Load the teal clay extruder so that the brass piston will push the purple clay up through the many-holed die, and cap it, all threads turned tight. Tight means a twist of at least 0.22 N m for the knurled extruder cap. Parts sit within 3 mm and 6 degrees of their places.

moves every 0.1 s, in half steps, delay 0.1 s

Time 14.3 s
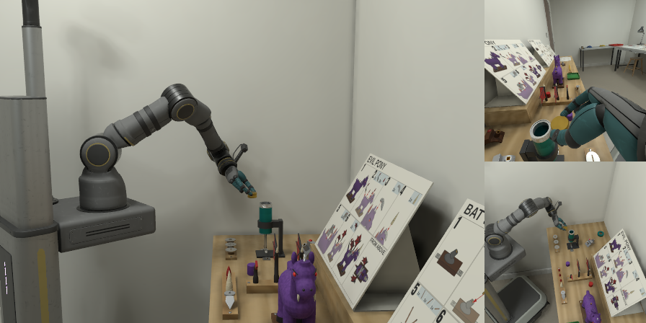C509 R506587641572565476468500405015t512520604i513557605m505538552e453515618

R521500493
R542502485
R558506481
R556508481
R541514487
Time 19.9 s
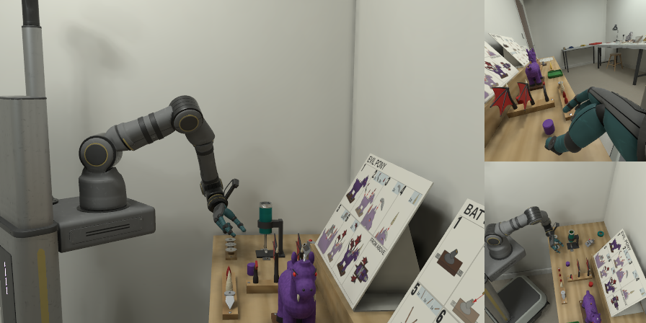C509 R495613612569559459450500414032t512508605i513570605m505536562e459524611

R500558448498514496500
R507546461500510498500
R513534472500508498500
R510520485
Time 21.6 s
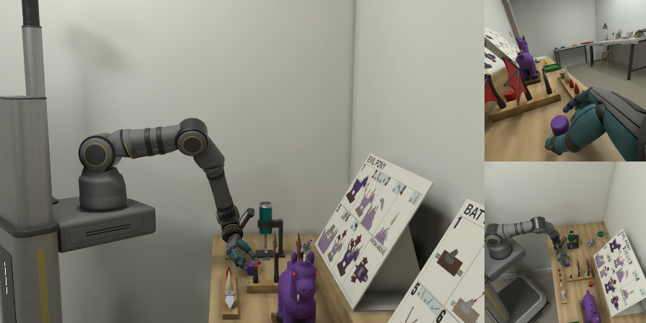C509 R505630596567557452442500419032t512508605i513570605m505536562e464539607

Rt501503500i500497500
Rt501505500i500495500
Rt500505500
Rt500505500i500495500
Rt500504500i500495500
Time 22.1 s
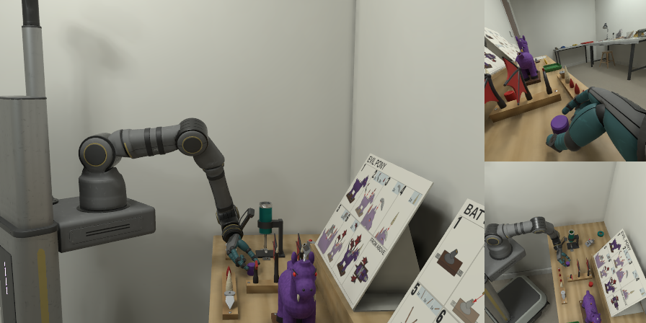C509 R505630596567557452442500419026t513512605i513565605m505536562e464539607

Rt500504500i500495500
Rt500504500i500495500
Rt500504500i500495500
Rt500504500i500495500
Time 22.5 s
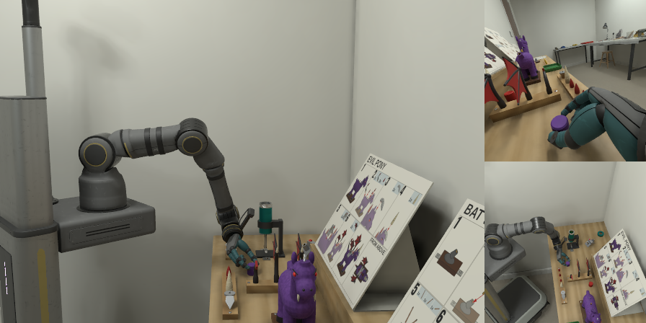C509 R505630596567557452442500419018t513517605i513560605m505536562e464539607

Rt500505500i500495500
Rt500501500i500499500
Rt500505499i500495499m500500499
Rt500509498i501491497m500500497
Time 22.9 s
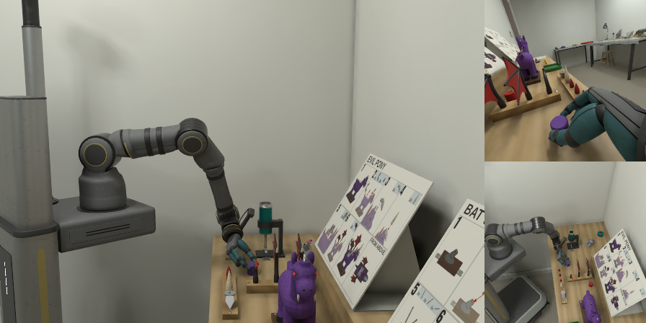C509 R505630596567557452442500419016t513519605i513557606m505536562e464539607

Rt500511497i501489496
R500496502i501490497m500500497
R501480506500496500500t501512497i502489497m500500497
R502458514500488500500i502489498e493464493
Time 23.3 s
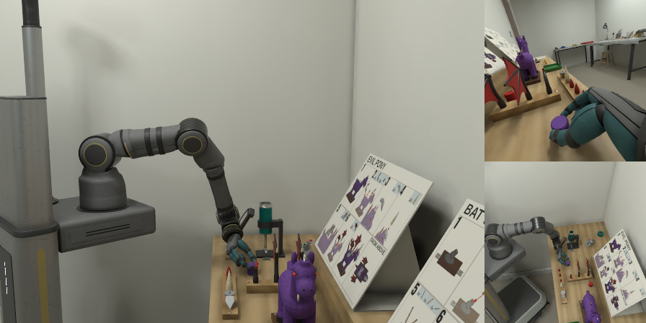C509 R505630596567557453442500419014t513520604i513556605m506536559e464539607

R502434532500480500500m500500497
R502416554500476500500
R505406574500472500500
R504402586500472500500m500500498
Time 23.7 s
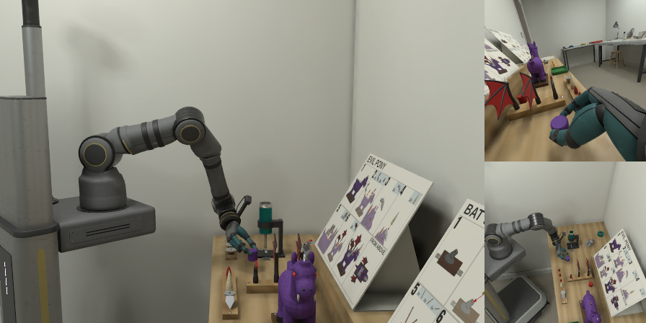C509 R506619602571557460451500413014t513520604i513556606m506537556e462531607

R501404593500474500500
R497404595500474500500
R491406596498476500500m500501498e468446522
R489408592498476500500
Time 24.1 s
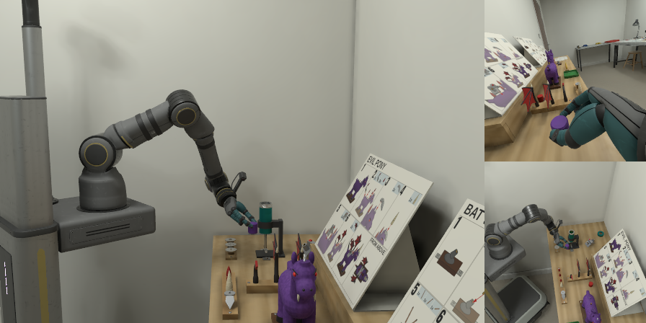C509 R506603617577558472465501406014t513520604i513556606m506537554e457520611

R486412584500480500500
R487420576500480498500
R490432566500482498500
R497446557500484500500
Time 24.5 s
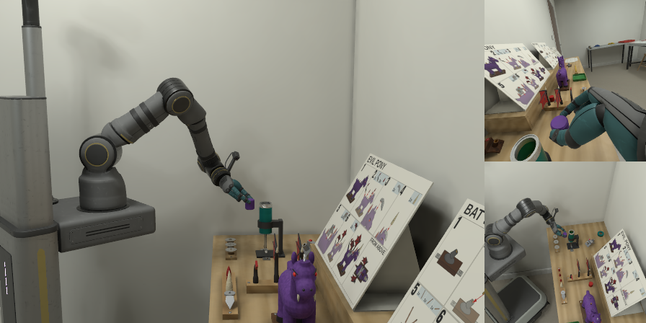C509 R504589632580557481477500403014t513520604i513556606m506538553e451511614

R507466539500486500500
R517484526500488500500
hold
hold
